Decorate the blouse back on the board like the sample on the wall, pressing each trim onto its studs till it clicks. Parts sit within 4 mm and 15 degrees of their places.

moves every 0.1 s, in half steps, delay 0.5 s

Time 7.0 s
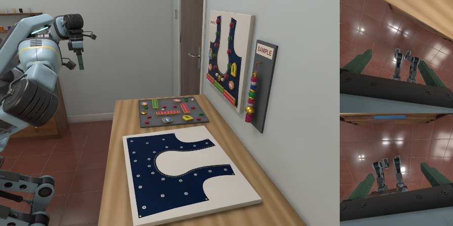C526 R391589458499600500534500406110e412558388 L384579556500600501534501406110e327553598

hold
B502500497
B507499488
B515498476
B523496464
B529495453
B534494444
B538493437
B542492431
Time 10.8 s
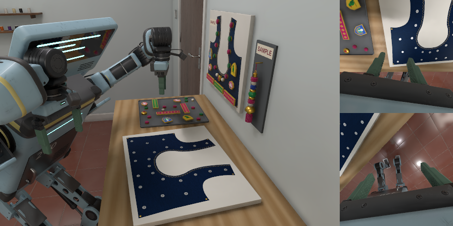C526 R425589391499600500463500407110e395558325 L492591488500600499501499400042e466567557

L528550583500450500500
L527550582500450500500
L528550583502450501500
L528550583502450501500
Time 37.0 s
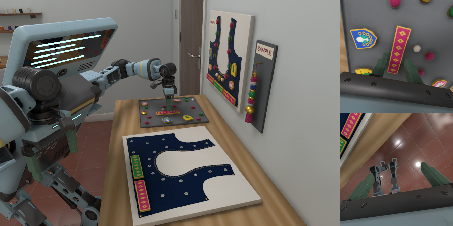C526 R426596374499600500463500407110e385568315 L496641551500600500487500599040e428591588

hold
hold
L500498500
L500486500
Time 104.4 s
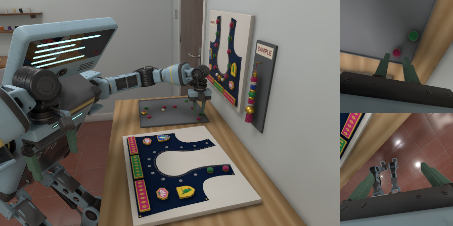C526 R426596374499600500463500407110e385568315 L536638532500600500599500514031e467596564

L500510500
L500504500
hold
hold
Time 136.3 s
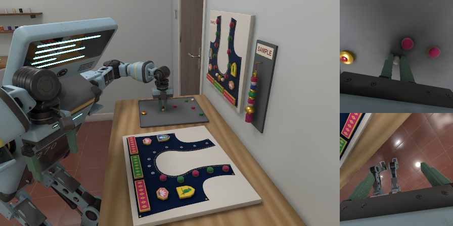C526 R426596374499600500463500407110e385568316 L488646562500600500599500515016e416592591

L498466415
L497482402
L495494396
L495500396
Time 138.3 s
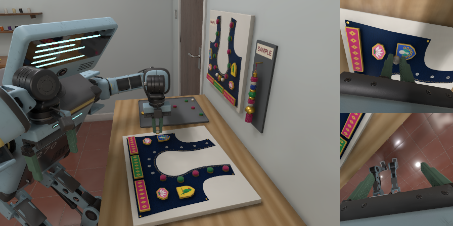C526 R426596374499600500463500407110e385568316 L484631473500600500599500515016e476593550

L496500399
L495500407
L496500420
L497500438
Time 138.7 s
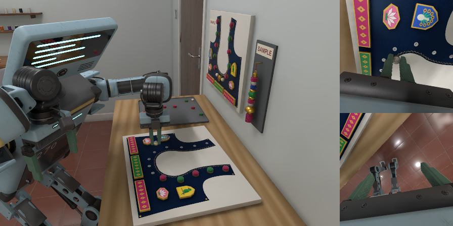C526 R426596374499600500463500407110e385568316 L482631447500600500599500515016e487592523

L498500458
L499500480
hold
hold
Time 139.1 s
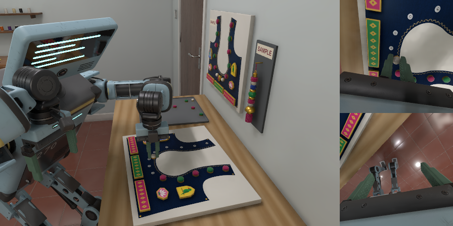C526 R426596374499600500463500407110e385568316 L481631426500600500599500515016e488591502

L501524503
L502548505e501518507
L503546503
L501532503
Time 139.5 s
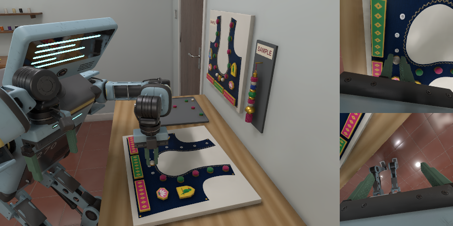C526 R426596374499600500463500407110e385568316 L481631421500600500599500515016e487591497

L498522499
L498516499
L500522500
L500534500
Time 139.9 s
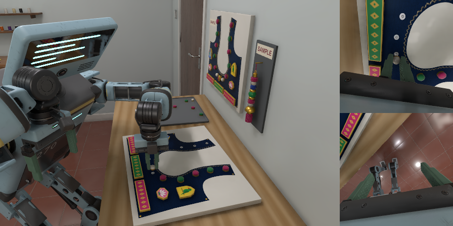C526 R426596374499600500463500407110e385568315 L481638421500600500599500515016e488593498

L503530497
L503530497502500501500
L503514497
L503500497
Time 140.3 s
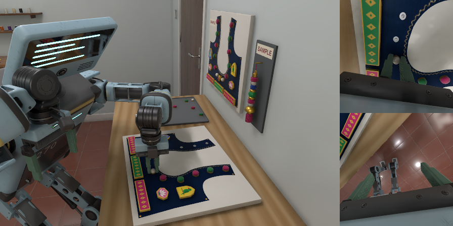C526 R426596375500600500463500407110e385568315 L481641422500600500599500515016e488595498

L502496496
hold
hold
L503494497
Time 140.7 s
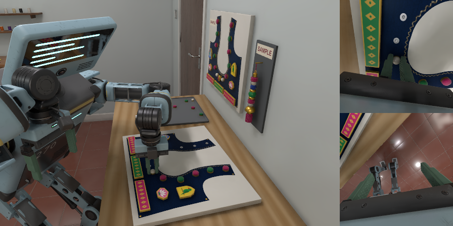C526 R425596375500600500463500407110e385568315 L481642422500600500599500515016e488596498

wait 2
L503492497499500497510
hold
L501494498
hold
L500492500
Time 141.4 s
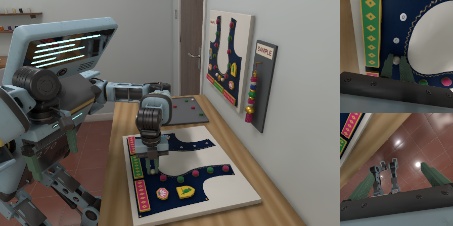C526 R426596374499600500463500407110e385568315 L481642422499600500599501515016e488596498

L500478500
L499464513500506500515
L498458536499514502500
L500464563499520502500
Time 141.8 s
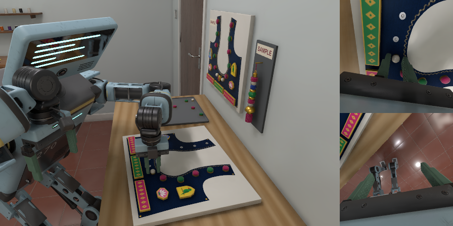C526 R426596374499600500463500407110e385568315 L481641421500600500599500515026e488595498

L501480587500524500500
L499492601500526500500
L496498604502528501500
L497500602502528501500
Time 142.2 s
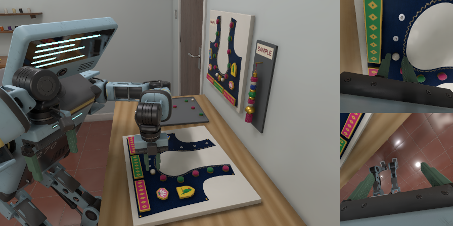C526 R426596374499600500463500407110e385568315 L481636423500600500599500511035e488592501

L496500604502528501500e474500604
L494500604502528501500
L492500603500528500500
L490500602499528502500
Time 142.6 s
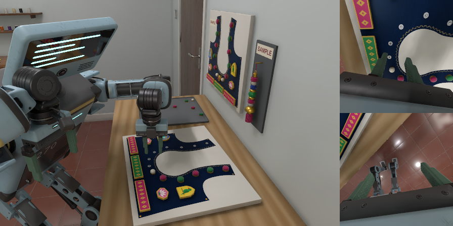C526 R426596374499600500463500407110e385568315 L481632440500600499600500495041e488592516

L488500603501528503500
L486502602502528501500
L486500602500528500500
L483500603500528500500
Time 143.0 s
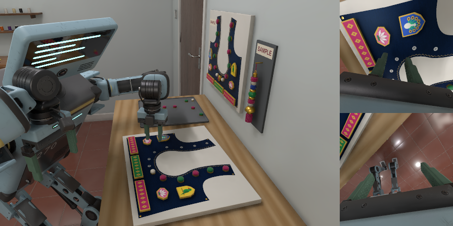C526 R426596374499600500463500407110e385568315 L480631463501600500596499474041e482593539

L479500602502528501500
L478500599502528501500
L478500599500528500500
L476502600500528500500
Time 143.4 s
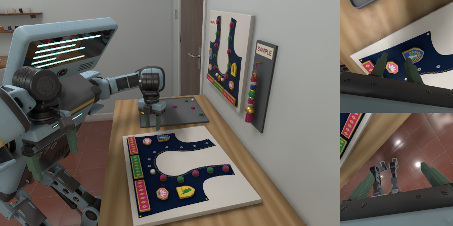C526 R426596374499600500463500407110e385568315 L477632489500600500587500451041e464594566

L473508601500528500500e378498543
L472516599500528500500e377500531
L472522599500528500500e379498519
L472522594502528501500e390498511
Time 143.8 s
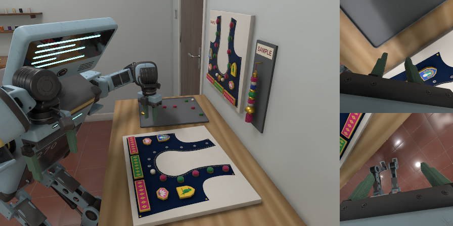C526 R426596374499600500463500407110e385568315 L474632509500600500576500435041e447593580

L475516583503528499500e409498501
L480512570502524501500e429500499
L486506550500518500500e451506497
L492502529500510500500e473500497
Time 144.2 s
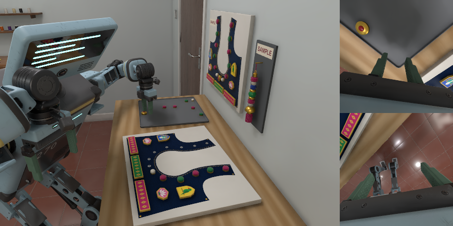C526 R426596374499600500463500407110e385568315 L467634534500600499559499419041e412592591

L495500511e492502499
L499500502e500502500
hold
hold
